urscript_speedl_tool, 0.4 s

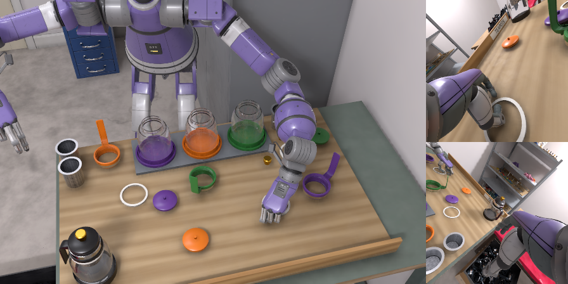R -523 873 814, 1 100 0, 55 -1 -84, 85, tips 16 -3 124, 24 97 126, 6 97 125, -10 40 66. L 163 1116 724, -1 100 1, 53 0 85, 10, tips 17 -29 106, 18 -65 108, 6 -44 74, -10 -40 66. Base. Camera 1125, 0 74 67, 100 0 0

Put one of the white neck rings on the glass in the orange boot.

speedl(in_tool([0.000, 0.000, 0.000, 0.00, 0.00, 0.00]), a=5) # right
rq_move(28) # right
set_thumb([0.000, 0.000, 0.000]) # right
set_index([0.000, 0.000, 0.000]) # right
set_middle([0.000, 0.000, 0.000]) # right
set_ring([0.000, 0.000, 0.000]) # right
speedl(in_tool([0.000, 0.000, 0.003, 0.00, 0.00, 0.00]), a=5) # left
rq_move(248) # left
set_thumb([0.000, -0.013, 0.000]) # left
set_index([0.000, 0.011, -0.001]) # left
set_middle([0.000, 0.000, 0.000]) # left
set_ring([0.000, 0.000, 0.000]) # left
set_base([0.000, 0.000, 0.000])
